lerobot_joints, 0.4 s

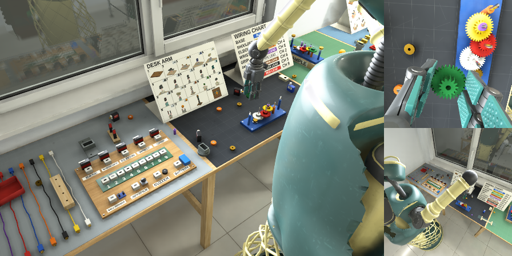R joints 126 9 20 106 -46 -30 -46, 710 -114 142, 0 0 -100, -100 -6 0, 42. Torso joints 704. Base. Camera -362 565 1017, 71 -25 -66, -33 -94 0
{"j1.pos": 125.7, "j2.pos": 8.9, "j3.pos": 20.1, "j4.pos": 106.0, "j5.pos": -46.0, "j6.pos": -30.3, "j7.pos": -46.4, "grip.pos": 37, "t1.pos": 703.7, "forward.pos": 0.0, "left.pos": 0.0, "turn_left.pos": 0.0}

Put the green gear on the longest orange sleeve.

{"j1.pos": 128.2, "j2.pos": 15.1, "j3.pos": 14.0, "j4.pos": 110.9, "j5.pos": -49.4, "j6.pos": -27.3, "j7.pos": -50.3, "grip.pos": 32, "t1.pos": 703.2, "forward.pos": 0.0, "left.pos": 0.0, "turn_left.pos": 0.0}
